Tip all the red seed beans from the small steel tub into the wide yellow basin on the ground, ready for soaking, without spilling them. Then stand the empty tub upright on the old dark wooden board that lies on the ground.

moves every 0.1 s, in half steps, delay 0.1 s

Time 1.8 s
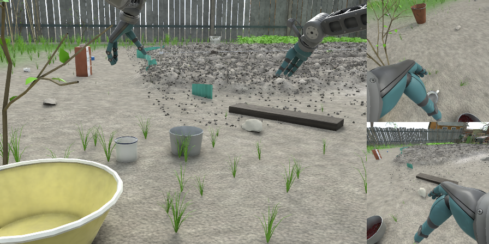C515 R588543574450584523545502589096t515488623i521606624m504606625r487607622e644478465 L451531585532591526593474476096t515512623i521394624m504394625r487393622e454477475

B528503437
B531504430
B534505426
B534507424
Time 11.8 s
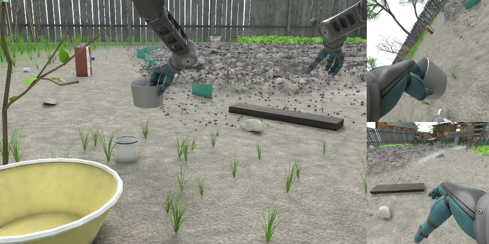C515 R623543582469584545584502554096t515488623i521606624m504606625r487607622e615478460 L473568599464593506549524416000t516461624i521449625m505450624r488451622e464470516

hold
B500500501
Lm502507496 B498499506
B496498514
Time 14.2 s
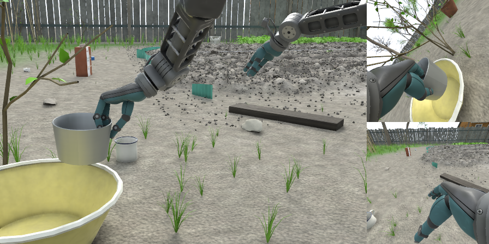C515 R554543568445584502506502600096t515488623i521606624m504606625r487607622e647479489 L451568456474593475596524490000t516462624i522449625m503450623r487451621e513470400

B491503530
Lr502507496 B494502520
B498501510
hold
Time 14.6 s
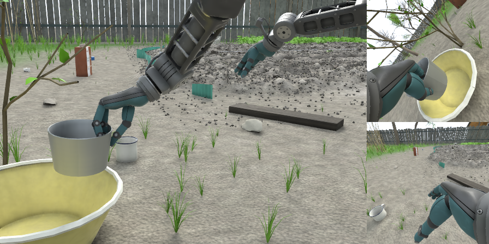C515 R548543564445584498499502600096t515488623i521606624m504606625r487607622e647478492 L453568446475593473597524496000t516462624i522449625m503450623r488451621e518470395

hold
hold
hold
hold
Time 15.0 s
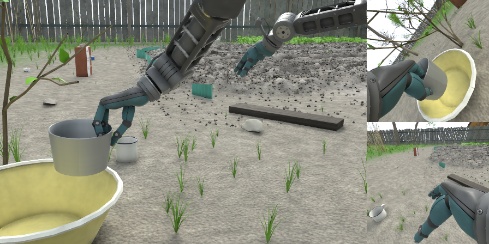C515 R548543565445584498499502600096t515488623i521606624m504606625r487607622e647478492 L453568447475593473597524496000t516462624i522449625m503450623r488451621e518470395

Lt498468483m502508495r501506497
hold
hold
hold
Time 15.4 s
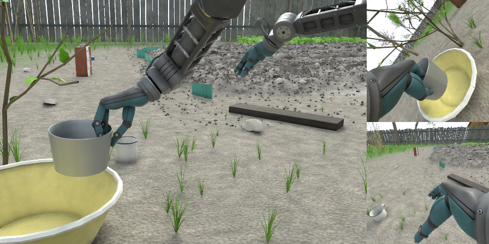C515 R548543565445584498499502600096t515488623i521606624m504606625r487607622e647478492 L453568447475593473597524496000t516461624i522449625m505450623r488450621e518470395

L499498498498500501500
L500498493493504500500
L498498487486508500500
L495496482480512499500
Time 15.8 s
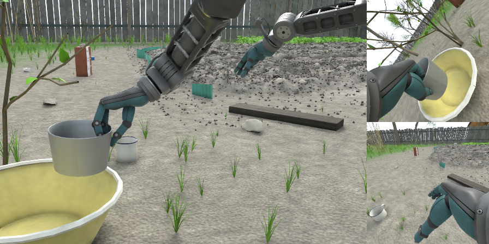C515 R548543564445584498499502600096t515488623i521606624m504606625r487607622e647478492 L453567445475592469597524492000t516461623i522450625m505450623r488450621e518470394

L493496478474514498500
L493496476472516498500
L491498472467518498500t497469484r501507496
L491500472466518497500
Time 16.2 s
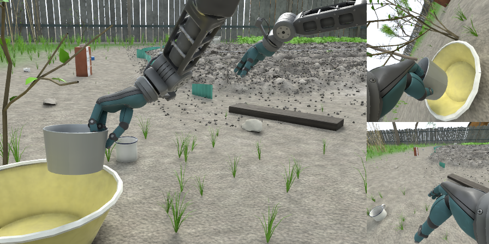C515 R548543565445584498499502600096t515488623i521606624m504606625r487607622e647478492 L451567439472584454595518476000t516461623i522450625m505450623r487450621e514469393

L489502474466518497500
L488502472467518498500
L486502473467518498500
L486504476465516495500r502508495e471502500
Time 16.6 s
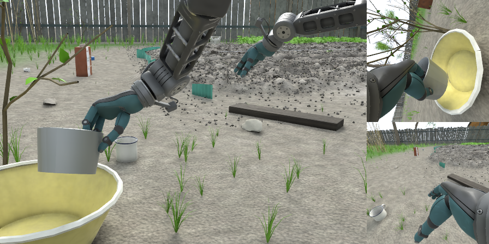C515 R548543565445584498499502600096t515488623i521606624m504606625r487607622e647478492 L449567433467572438591507460000t516461623i522450625m505449623r487450621e510469392

L485506479466514492500
L482506481466514492500
L482506481466514492500
L483508482466512492500
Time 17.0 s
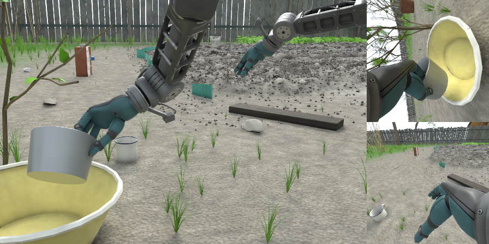C515 R548543565445584498499502600096t515488623i521606624m504606625r487607622e647478492 L445568428464556426586490451000t516461623i523450625m505449623r488449621e505470393

L481510484464512493500
L481512484464512493500
L481512486465512495500
L480512489465512495500
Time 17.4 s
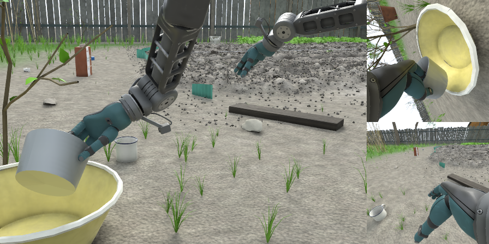C515 R548543565445584498499502600096t515488623i521606624m504606625r487607622e647478492 L441570424459537417581472448000t516461623i523450625m505449623r488449621e501474397

L479512490465512495500
L480514489465512495500
L480514492463512496500
L479514495463512496500
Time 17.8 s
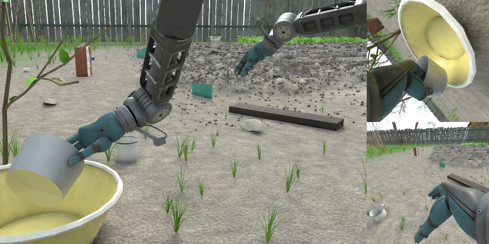C515 R548543564445584498499502600096t515488623i521606624m504606625r487607622e647478492 L437572422453516413574455451000t516461623i523450625m505449623r488449621e497478403

L479514497464512498500
L481514496464512498500
L482514498464512498500
L481512501464512498500
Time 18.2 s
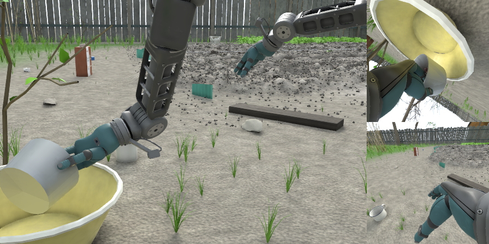C515 R548543565445584498499502600096t515488623i521606624m504606625r487607622e647478492 L432574421445494417569440458000t516462624i523450625m505449623r488449621e494482412

L481510504464512498500
L481508504466514499500
L483504507466514499500
L484498509466512499500
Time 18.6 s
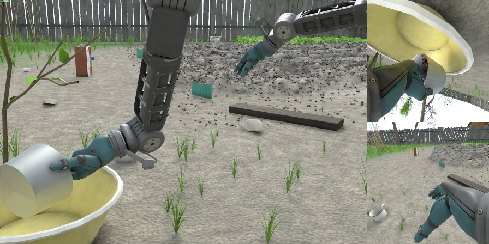C515 R548543565445584498499502600096t515488623i521606624m504606625r487607622e647478492 L428575422437475427564430469000t516462624i523450625m505450623r488450621e491486422

L484494511466512499500
L486490512466514499500
L487486513466516499500
L489486515467516498500
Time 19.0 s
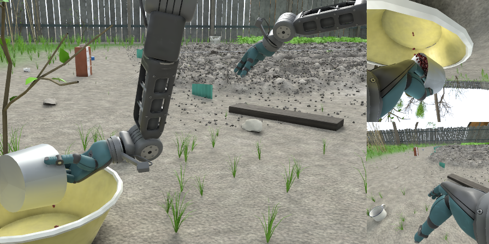C515 R548543565445584498499502600096t515488623i521606624m504606625r487607622e647478492 L425573426429458443561423482000t516462624i523450625m505450623r488450620e490488429

L491488516472516498500
L493488515474516498500
L493490515474514498500r501506497
L493492515474514498500
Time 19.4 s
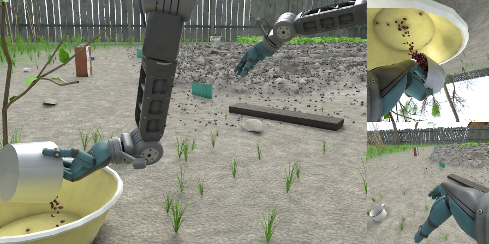C515 R548543564445584498499502600096t515488623i521606624m504606625r487607622e647478492 L423570430423450461557418491000t516462624i523450625m505450623r488450620e489488430

L494492519477514499500
L494494516477512499500
L494494516477512499500
L496496515477512499500
